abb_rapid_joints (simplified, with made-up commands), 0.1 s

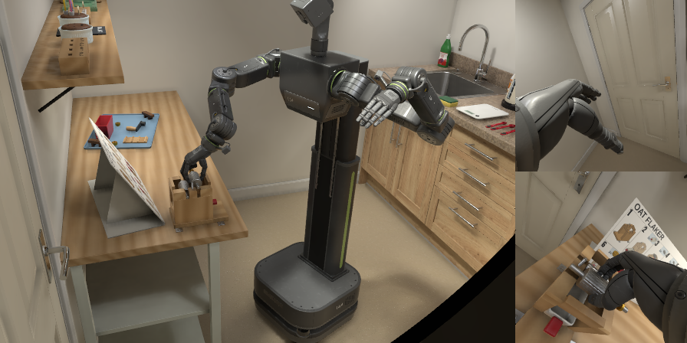R joints 88 -2 -104 58 56 -75 92, 645 37 153, 3 -3 -100, 93 -37 4, 30, tips 12 18 105, 20 60 105, 5 60 106, -9 36 47, -18 35 43. L joints 133 114 -89 118 84 -66 37, 390 502 450, 57 -25 -79, -79 -45 -42, 81, tips 13 10 103, 18 -89 104, 3 -90 105, -11 -90 102, -24 -88 86. Torso joints 806. Base. Camera 1374 1240 924, -57 -68 -47, -78 63 2
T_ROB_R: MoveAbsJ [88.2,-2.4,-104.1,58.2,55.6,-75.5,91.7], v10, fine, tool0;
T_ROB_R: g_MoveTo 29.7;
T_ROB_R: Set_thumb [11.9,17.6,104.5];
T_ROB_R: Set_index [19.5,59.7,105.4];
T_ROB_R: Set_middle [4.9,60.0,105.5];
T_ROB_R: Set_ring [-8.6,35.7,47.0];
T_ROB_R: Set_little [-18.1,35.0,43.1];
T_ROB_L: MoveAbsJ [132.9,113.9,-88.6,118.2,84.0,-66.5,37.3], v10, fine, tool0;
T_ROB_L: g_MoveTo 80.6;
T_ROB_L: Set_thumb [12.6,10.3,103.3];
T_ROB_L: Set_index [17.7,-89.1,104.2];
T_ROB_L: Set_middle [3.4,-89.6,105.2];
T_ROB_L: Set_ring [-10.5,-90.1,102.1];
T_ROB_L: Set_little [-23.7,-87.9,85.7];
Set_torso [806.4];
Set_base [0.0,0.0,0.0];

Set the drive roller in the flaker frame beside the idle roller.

T_ROB_R: MoveAbsJ [85.9,-2.3,-102.1,57.6,52.6,-75.9,91.3], v100, fine, tool0;
T_ROB_R: g_MoveTo 15.1;
T_ROB_R: Set_thumb [14.7,47.6,93.6];
T_ROB_R: Set_index [17.9,43.1,100.4];
T_ROB_R: Set_middle [4.5,44.9,99.9];
T_ROB_R: Set_ring [-8.9,35.1,47.5];
T_ROB_R: Set_little [-17.8,34.6,43.5];
T_ROB_L: MoveAbsJ [132.9,114.3,-88.8,118.5,84.0,-66.2,37.2], v20, fine, tool0;
Set_torso [808.7];
Set_base [0.0,-0.2,0.0];
